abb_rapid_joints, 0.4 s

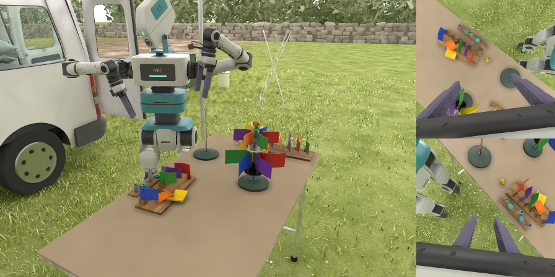R joints 100 42 -88 109 -72 76 -39, 423 -73 1063, 1 37 -93, 96 26 11, 42. L joints 115 56 -83 91 -68 107 -27, 456 284 1197, 7 -19 -98, -93 -36 1, 128. Torso joints 404. Base. Camera 1844 446 1527, -92 -9 -38, -9 100 -1
T_ROB_R: MoveAbsJ [99.6,42.4,-87.7,109.0,-72.2,75.8,-39.4], vmax, fine, tool0;
T_ROB_R: g_MoveTo 42.4;
T_ROB_L: MoveAbsJ [114.5,56.1,-82.7,90.7,-68.1,106.7,-27.2], vmax, fine, tool0;
T_ROB_L: g_MoveTo 128.0;
Set_torso [403.9];
Set_base [0.0,0.0,0.0];

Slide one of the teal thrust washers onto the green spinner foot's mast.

T_ROB_R: MoveAbsJ [89.7,39.6,-88.2,98.2,-77.1,60.4,-37.2], vmax, fine, tool0;
T_ROB_L: MoveAbsJ [116.9,55.7,-84.8,77.9,-71.2,111.1,-39.5], vmax, fine, tool0;
Set_base [-0.2,0.0,0.0];
